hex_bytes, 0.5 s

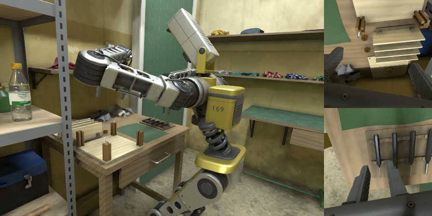R 40 271 1119, 0 100 0, -84 0 54, 27. L -235 147 861, -31 93 21, -80 -13 -59, 110. Base. Camera 1182, 1 22 98, 100 -6 0

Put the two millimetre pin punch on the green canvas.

7EE80BA3C7FF801949C037F488881D7D77448A7000800800800
